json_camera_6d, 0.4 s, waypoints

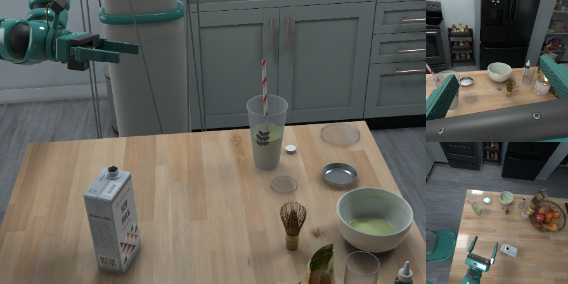R -178 -177 1246, 98 14 -16, -19 27 -94, 110. Camera 928, -4 -83 -56
{"arm": {"position": [-0.178, -0.177, 1.246], "rotation": [0.093, -0.952, -0.293, -0.192, 0.271, -0.943], "gripper": 0.110}}

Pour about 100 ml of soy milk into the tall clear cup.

{"arm": {"position": [-0.173, -0.175, 1.249], "rotation": [0.148, -0.966, -0.214, -0.229, 0.177, -0.957], "gripper": 0.110}}
